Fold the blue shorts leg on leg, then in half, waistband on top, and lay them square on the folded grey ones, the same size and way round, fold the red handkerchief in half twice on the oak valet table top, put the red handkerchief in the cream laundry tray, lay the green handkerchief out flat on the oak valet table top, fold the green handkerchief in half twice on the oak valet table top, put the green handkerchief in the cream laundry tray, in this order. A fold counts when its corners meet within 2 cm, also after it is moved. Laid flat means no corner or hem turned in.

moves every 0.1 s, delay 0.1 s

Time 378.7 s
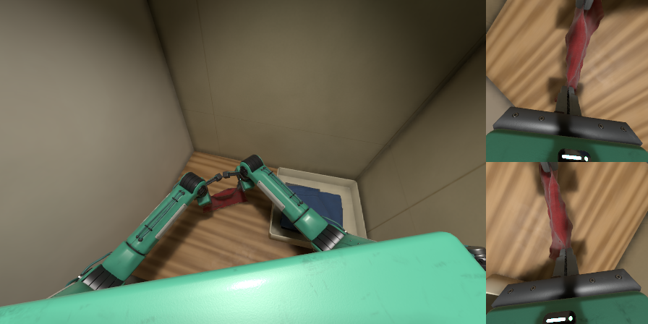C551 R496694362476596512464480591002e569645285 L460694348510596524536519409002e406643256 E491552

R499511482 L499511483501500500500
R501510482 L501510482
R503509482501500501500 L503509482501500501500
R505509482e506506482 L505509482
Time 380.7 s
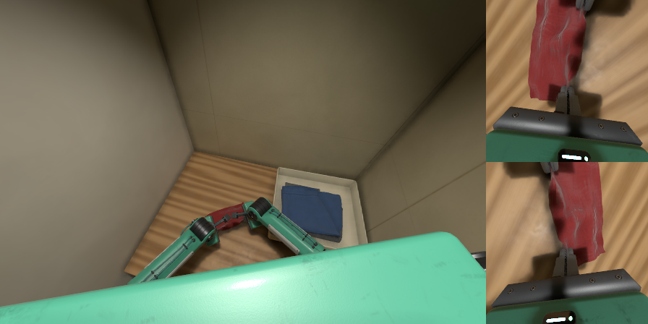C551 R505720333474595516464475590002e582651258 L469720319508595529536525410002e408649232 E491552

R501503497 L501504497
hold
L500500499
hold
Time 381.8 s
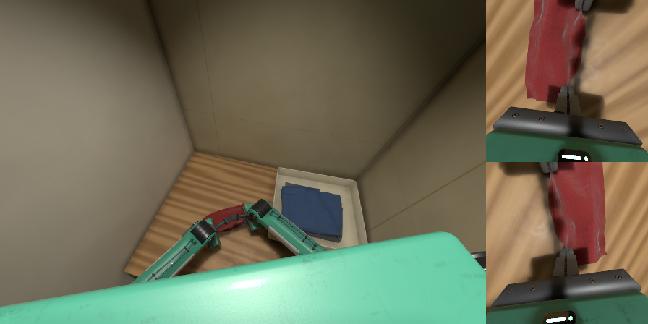C551 R505721333474595516464475590002e582651258 L469721319508595529536525410002e408649232 E491552

hold
R500496498502501500500 L499495499502501501500
R500492497504501501500 L497491498503501502500
R498487495506501501500e502501486 L496487496505502503500
R497485493506502502500 L495485496507502503500
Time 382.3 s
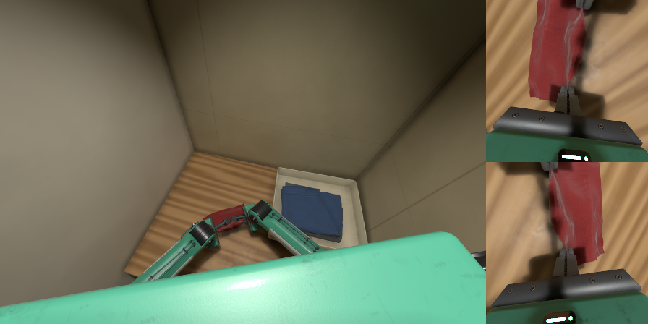C551 R505719332473594520465471589002e583651256 L468719318507594532534528410002e407649230 E491552

R496484491508503503500 L493484495509502503500
R496485491509503503500 L493485494509503503500
R495487491509502503500 L494487494509503503500
R494489492508502503500 L493489495508502503500
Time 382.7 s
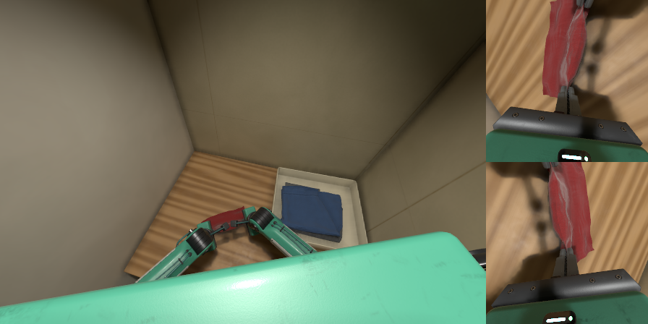C551 R503712329471590533470459586002e584651246 L465712316504590544529542414002e402647224 E491552

R495492493506502502500 L495492496506502502500
R496494494504501502500 L496494497504501501500
R498496496503500501500 L498496498
L500498498501500501500
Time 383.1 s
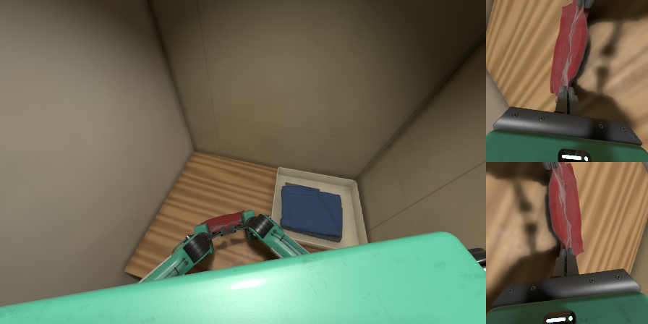C551 R501710327469587539473453584002e584651242 L464710315503587550527547416002e400646221 E491552

hold
hold
hold
R499493502501500501500 L499493502501500500500
R499485505502500501500 L499485505503500500500
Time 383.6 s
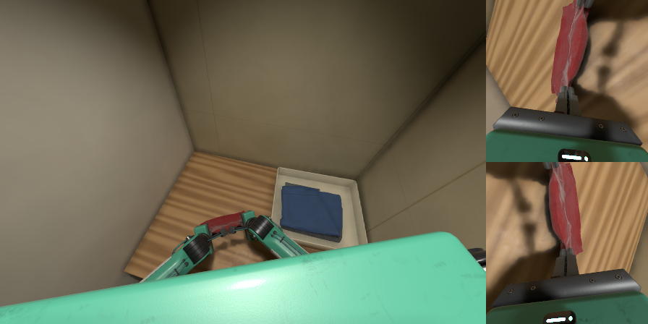C551 R501710327469586540473452583002e584651241 L464709315502586550526548416002e400646221 E491552

R498478508504500501500 L497478509504500501500
R496475511505500502500 L496476511505500501500
R494474515506500503500 L495475515506500502500
R493475519507500503500 L494476518507500502500
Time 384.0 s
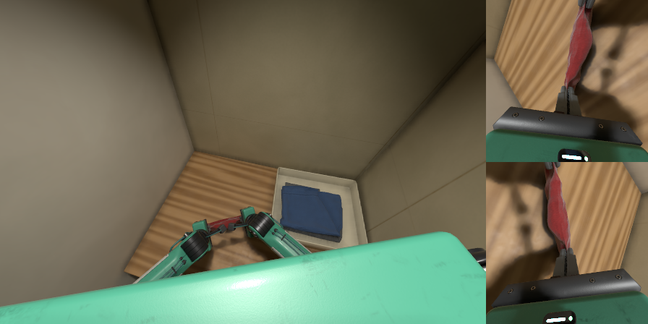C551 R500702330467584544474448581002e585651242 L463702319502584555526552419002e398645222 E491552

R491481524508499503500e492502511 L492481523508499503500
R489488528508498503500 L490488526508497503500
R488492530508498503500 L489492527508497503500
R489493529507498503500 L489493526507497502500
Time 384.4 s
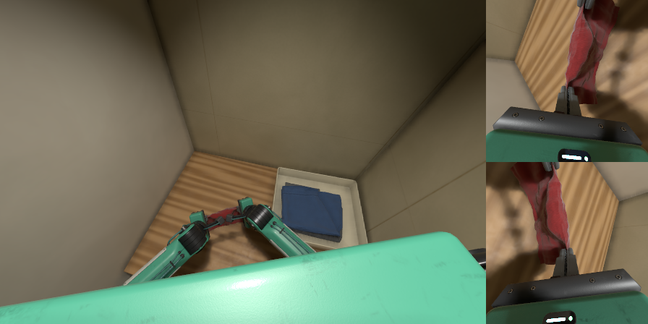C551 R496694342463576553475437574002e582652249 L459694329497577564525563426002e399645226 E491552

R488493529507498503500 L489493526507498502500
R488494529506497502500 L489495525507498503500
R488495528506497502500 L489496525507498503500
R488496529506498502500 L489496526506498502500
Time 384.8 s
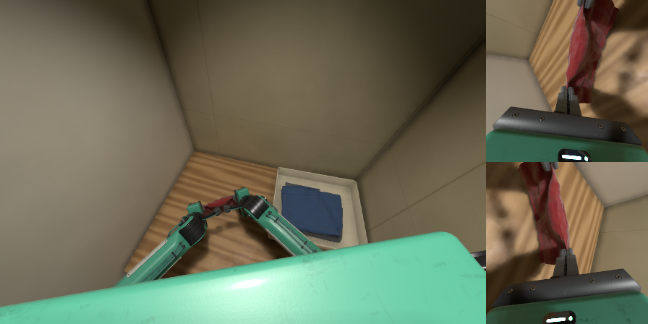C551 R491692354458570558475430567002e579652258 L454692340492570571525570434002e400646230 E491552

R488496529507498503500 L489495526506498502500
R488496529507498503500 L489496525506498502500
R489497529506498503500 L489497525507497503500
R488497529506498502500e487496521 L489498525507497503500
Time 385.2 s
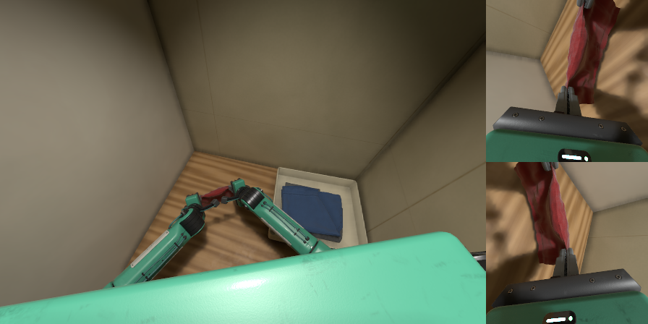C551 R486691365454564562476424560002e576651265 L450691350488564576525576440002e401646234 E491552

R488498529507498502500e486496521 L489498525506498503500
R488499528507498503500e487495522 L489498525506498503500
R488500528506498503500e488493524 L489500525506498503500
R488500528506497503500e488492525 L489500526506498503500
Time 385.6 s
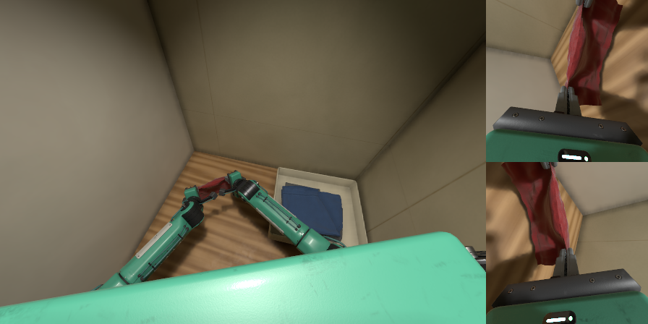C551 R481691378450556566477418552002e571649274 L445690361483556581523582448002e405647239 E491552

R488500528506497503500 L489501525506497502500
R489501528506498503500 L489501525507497502500
R490500525506498503500 L491502522506498503500
R491501521505498502500 L492501519505499503500
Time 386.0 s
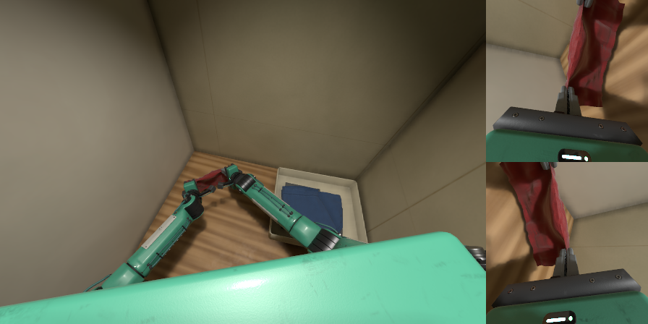C551 R475691390446548569479413544002e565646284 L440691372478548585522587456002e409647245 E491552

R494501517504499501500 L493500514504499502500
R496500512503499501500 L496500510503499501500
R497499505 L498499505
hold
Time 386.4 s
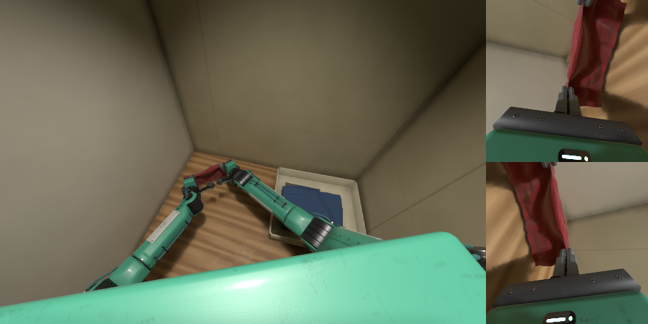C551 R472692398443542570480410538002e561642292 L437692380475542587520590462002e412647250 E491552

L500499499
hold
hold
hold
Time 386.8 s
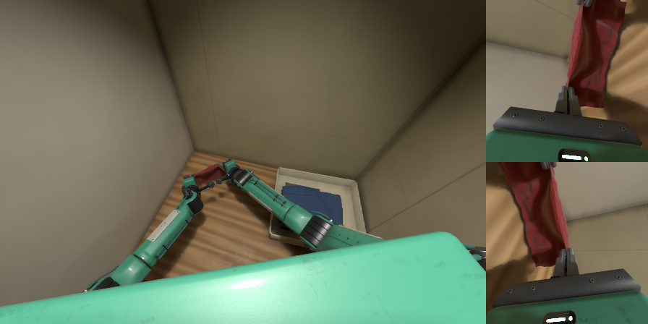C551 R471692398443542570480410538002e561642292 L437692380475542587520590462002e412647250 E491552

hold
R501499499
hold
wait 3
R501503497 L502503496
